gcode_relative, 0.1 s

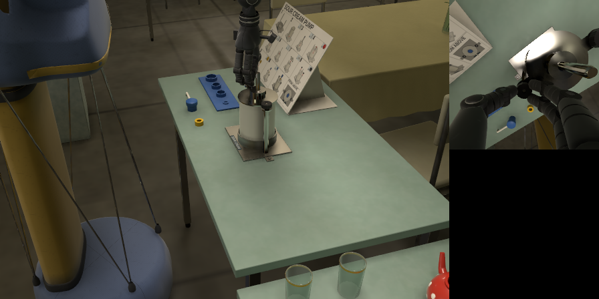R 594 -82 186, -1 0 -100, -53 -85 0, 19, tips 0 -24 176, 15 18 178, -15 17 178. Base. Camera 336 -1520 876, 10 83 -55, 99 -14 -3

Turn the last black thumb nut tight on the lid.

G91 G1 X0.2 Y0.2 Z0.7 A0.1 B0.0 C-10.5 S4.3
